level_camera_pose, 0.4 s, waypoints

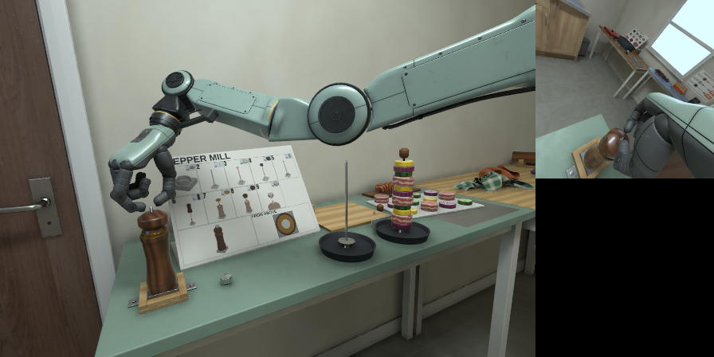R -239 140 486, 0 100 0, -60 0 -80, 7, tips 22 38 128, 24 75 131, 8 53 90, -13 48 79. Base. Camera 325, -1 19 98, 100 6 0
R440535372500600500440500420007t500500500i500500500m500500500r500500500 B500500500

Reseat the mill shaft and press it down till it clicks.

R440533372500600500440500420007r500499500
